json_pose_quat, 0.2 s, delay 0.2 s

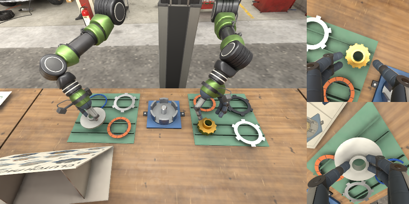R 614 -287 80, 0 0 -100, -42 -91 0, 33, tips 0 -24 144, 12 25 146, -12 26 146. L 528 203 95, 33 15 -93, 42 -91 0, 63, tips 0 41 145, 12 -40 146, -12 -40 146. Base. Camera 885 67 588, -60 -16 -78, -21 98 -4
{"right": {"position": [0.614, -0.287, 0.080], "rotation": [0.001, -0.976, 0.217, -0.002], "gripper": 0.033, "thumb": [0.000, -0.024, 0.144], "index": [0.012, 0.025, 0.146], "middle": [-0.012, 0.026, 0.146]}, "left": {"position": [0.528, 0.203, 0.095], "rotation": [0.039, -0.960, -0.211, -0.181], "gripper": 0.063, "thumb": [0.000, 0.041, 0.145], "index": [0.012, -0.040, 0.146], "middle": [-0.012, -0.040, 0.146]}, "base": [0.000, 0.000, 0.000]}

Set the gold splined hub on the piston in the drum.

{"right": {"position": [0.572, -0.181, 0.091], "rotation": [0.002, -0.976, 0.217, 0.000], "gripper": 0.018, "thumb": [0.000, -0.006, 0.138], "index": [0.012, 0.010, 0.142], "middle": [-0.012, 0.009, 0.141]}, "left": {"gripper": 0.064}}
